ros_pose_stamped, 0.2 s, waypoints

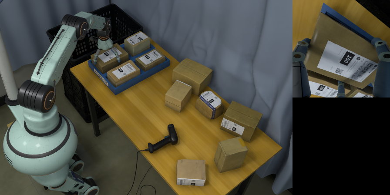R 525 372 91, 0 0 -100, 100 1 0, 142, tips 0 -83 145, 75 42 144, -74 43 145. Base. Camera -182 -999 1467, 39 53 -76, 80 -60 -1
pose: {position: {x: 0.5248, y: 0.3724, z: 0.0913}, orientation: {x: 0.705, y: 0.709, z: -0.001, w: 0.000}}
gripper: {position: 0.1421}
thumb: {thumb_x: 0.0000, thumb_y: -0.0831, thumb_z: 0.1450}
index: {index_x: 0.0745, index_y: 0.0422, index_z: 0.1438}
middle: {middle_x: -0.0735, middle_y: 0.0425, middle_z: 0.1446}
base: {forward: 0.0000, left: 0.0000, turn_left: 0.000}

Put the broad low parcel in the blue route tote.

pose: {position: {x: 0.5248, y: 0.3724, z: 0.0873}, orientation: {x: 0.705, y: 0.709, z: 0.001, w: 0.001}}
gripper: {position: 0.1383}
thumb: {thumb_x: 0.0010, thumb_y: -0.0715, thumb_z: 0.1488}
index: {index_x: 0.0558, index_y: 0.0342, index_z: 0.1500}
middle: {middle_x: -0.0557, middle_y: 0.0350, middle_z: 0.1506}
base: {forward: -0.0002, left: 0.0000, turn_left: 0.000}
